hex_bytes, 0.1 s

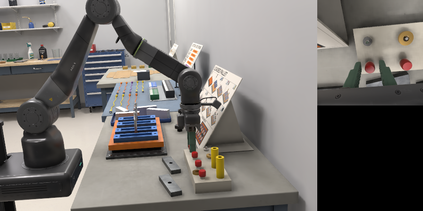R 89 402 1084, -1 100 0, 4 0 -100, 36. Base. Camera 454, -1 23 97, 100 6 0

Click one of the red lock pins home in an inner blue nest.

800800800800800800EB5800800800
